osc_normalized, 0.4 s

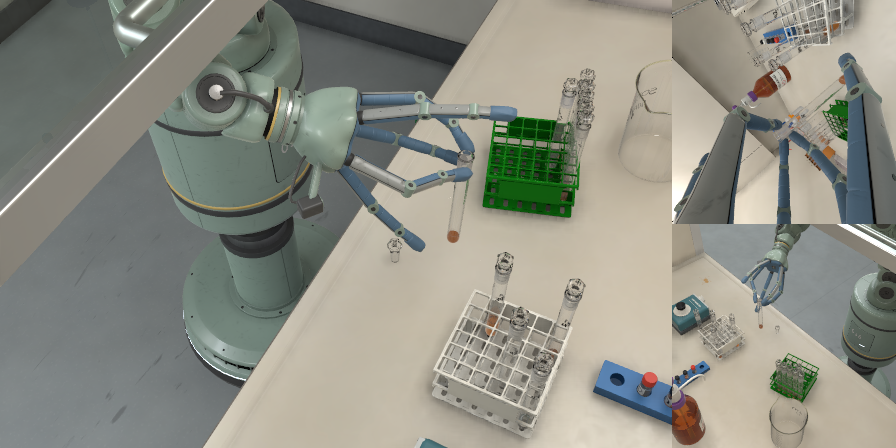R 526 -206 238, 83 41 -38, -45 89 -1, 16, tips 0 -15 190, 115 -37 183, 8 11 190, -9 12 191, -114 -37 183. Camera 728 -779 894, -35 52 -78, 88 48 -7

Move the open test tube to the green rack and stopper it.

[-0.060, 0.457, -0.011, -0.009, 0.023, 0.422, 0.98, 0.000, 0.000, 0.000, 0.000, 0.000, 0.000, 0.000, 0.000, 0.000, 0.000, 0.000, 0.000, 0.000, 0.000, 0.000]
